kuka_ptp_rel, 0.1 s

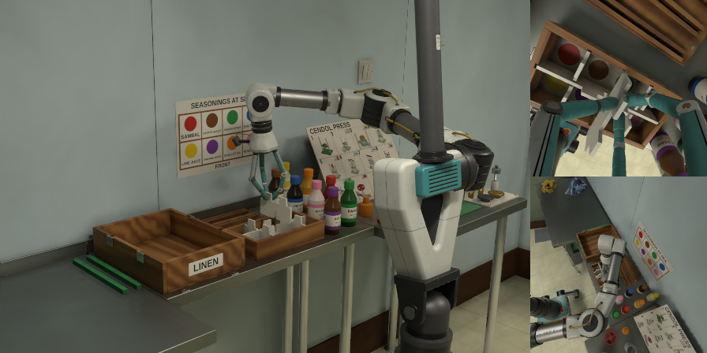R joints 110 17 -92 74 -84 101 -37, 602 -10 958, 1 -13 -99, 6 -99 13, 10, tips 0 -6 199, 11 8 199, -11 8 199. Torso joints 246. Base. Camera -880 1228 1555, 74 -61 -27, -64 -77 1

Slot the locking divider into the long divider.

PTP_REL {A1 -0.31, A2 0.12, A3 -0.14, A4 0.09, A5 -0.23, A6 -0.30, A7 -0.05}
GRIP(0.0)
